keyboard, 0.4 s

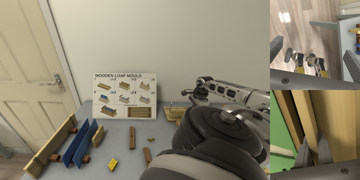R 362 418 466, 0 100 0, 3 0 100, 11. L -458 179 -129, -11 94 34, 43 -26 87, 110. Base. Head -56 29. Camera 1328, 0 48 88, 100 0 0

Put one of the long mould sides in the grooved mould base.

R> e1 z17
